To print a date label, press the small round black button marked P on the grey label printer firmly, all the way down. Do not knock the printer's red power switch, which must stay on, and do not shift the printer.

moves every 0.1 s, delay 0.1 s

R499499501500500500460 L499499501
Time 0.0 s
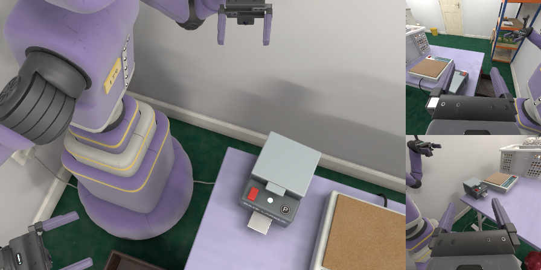C567 R452661276592507539539496408068e389672308 L518643356490507401401511511068e492686411

R505500503499501501460
R514502505498501504460
R524505508497502507500
R532508510496503509500
R538509512496504511500
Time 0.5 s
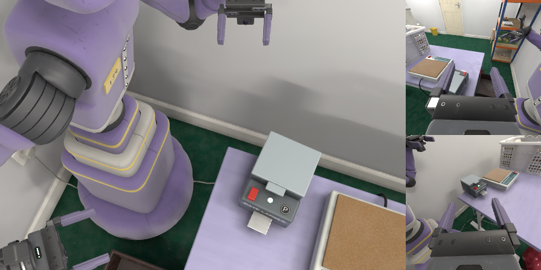C567 R461663278592516537537497407065e389672307 L518643356490507401401511511068e493686411

R542510513495505512460
R544511513495505513460
R544512513495505513471
R543512513495505512500
R542512513495505512500 L499500501
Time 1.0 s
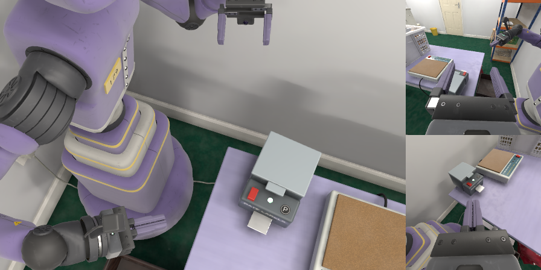C567 R486669284587540527531497405000e392666292 L518643356490507401401511511068e493686411

R541513513495504512500
R540513513495504511500
R536513511495504510500
R528511505495504509500e562423471
R523510503496504508500e561426488
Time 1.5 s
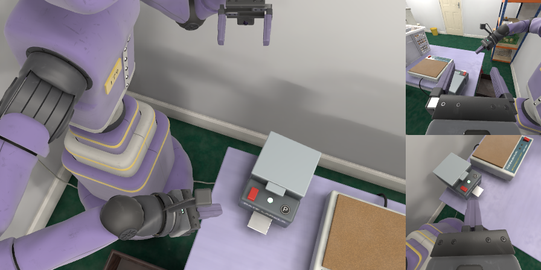C567 R508677289578560516524495403000e415645265 L518644355490507401401511511068e492686411

R523511507497503508500e560452500
R530515509496503510500
R537520510495503511500
R536521510496503511500
R529518509496504509500
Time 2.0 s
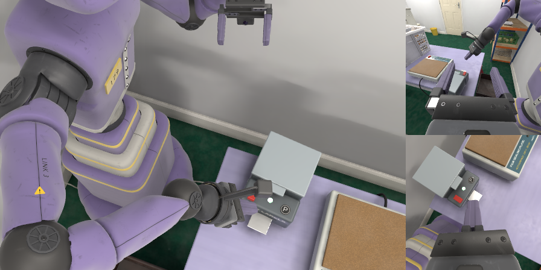C567 R525687292566575507520492402000e450620265 L518644356490507401401511511068e492687411

R521513507497503506500
R514509504498502505500
R506505501
R501501500
hold
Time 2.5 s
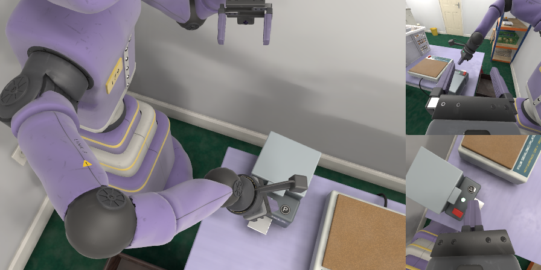C567 R534693294558581502517490402000e468618273 L518644356490507401401511511068e492687411

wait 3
R498500501
R497499501
hold
hold
R499500500
hold
R500498501 L500499496
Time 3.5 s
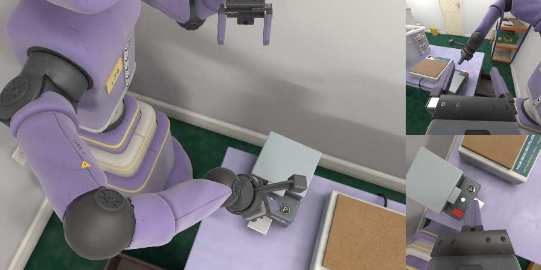C567 R534692294558581502517490402000e468618273 L518643356490507401401511511068e492687411

R503496501e505502503 L501499487
R508494501e505502503 L504499476
R512491501e507501505 L506499465
R514489502e507501505 L507499459
R514489502e508501506 L506499459
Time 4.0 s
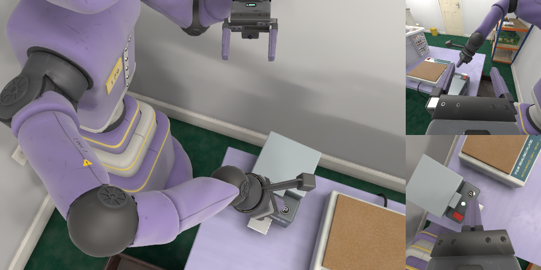C567 R538690294558581502517490402000e469618274 L520643345490507401401511511068e495686405

R511491502e508501506 L505499466
R507493502e506502504 L503499477
R503496501e504503502 L501499488
Re502502501
hold
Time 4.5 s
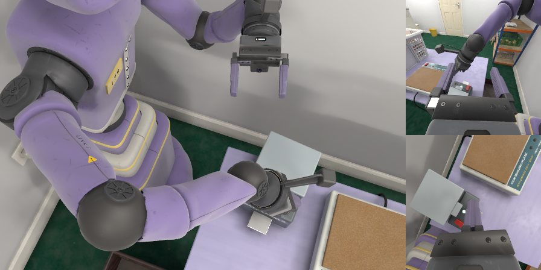C567 R544686295558581502517490402000e471618276 L522643329490507401401511511068e499684395

hold
hold
L499499500
R499499502
hold
hold
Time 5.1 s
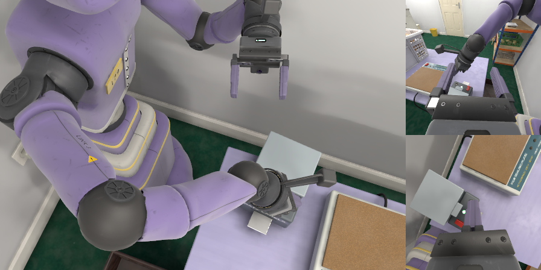C567 R544686295558581502517490402000e471618276 L522643329490507401401511511068e499684395

hold
R498502501 L499502501e502501503
R498510501e504512500 L500509501e505506511
R499518501e505518500 L500517501e507513516
R499523501e506521501 L500522501e507517516
R499523501e506521501 L499523501e506517516
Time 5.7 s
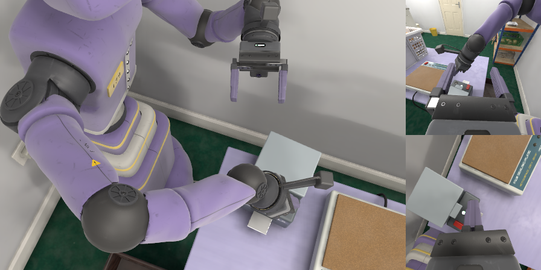C567 R544691295558581502517490402000e472622276 L523648329490507401401511511068e500687399

R498520501e505520500 L498520501e507515515
R498514502e503517500 L498514501e510512512
Re502509501 L498506501e510505510
Le506499506
hold
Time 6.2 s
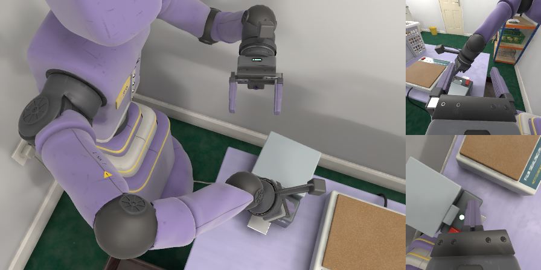C567 R544700295558581502517490402000e473631275 L523657329490507401401511511068e505695407

hold
R498501500
hold
R499506500
R499513499e504516497
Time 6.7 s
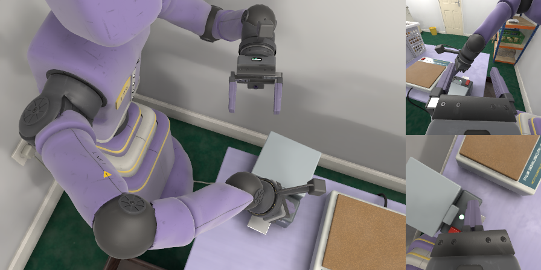C567 R544700295558581502517490402000e473631275 L522657329490507401401511511068e505694408

R499513499e503518496
R498509500
R498506501
R498505501
R498505501
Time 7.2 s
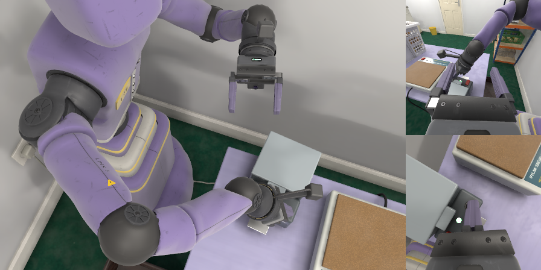C567 R544705294559581502517490402000e473636273 L522657329490507401401511511068e505694408

hold
hold
hold
R498497501
R498487501499500501540
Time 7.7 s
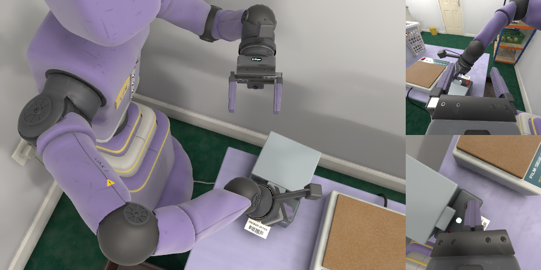C567 R544705295559581502517490402000e473637273 L522658329490507401401511511068e505694408

R496474501499500499540
R491466501500500498540
R486461501500500498540
R482459500500500497537
R479460500500500497500
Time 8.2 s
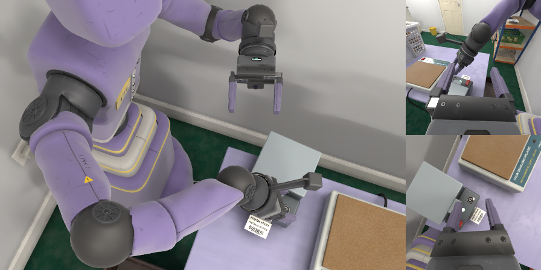C567 R540689295561579501516489402052e467628272 L522657329490507401401511511068e505694408

R478462500500500498500
R480469500501500498500
R484477500501500497500
R492488500
R497496501
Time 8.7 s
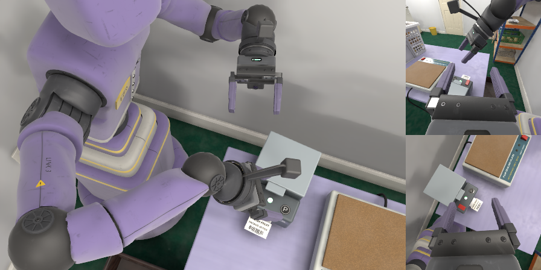C567 R530672294565576502516489402068e451622268 L522657329490507401401511511068e505694408

hold
hold
hold
hold
hold
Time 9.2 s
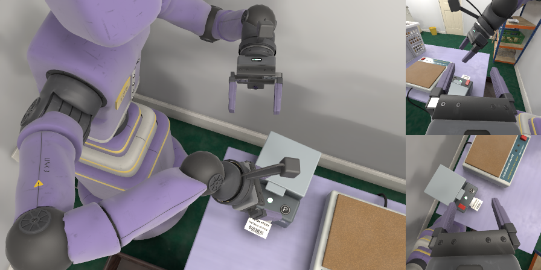C567 R530672294565576502516489402068e450621268 L522657329490507401401511511068e505694408

hold
hold
hold
hold
hold
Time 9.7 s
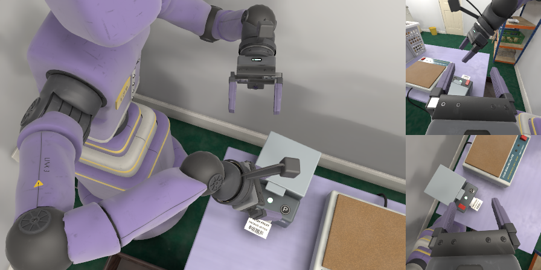C567 R530672294565576502516489402068e450621268 L522657329490507401401511511068e505694408

done
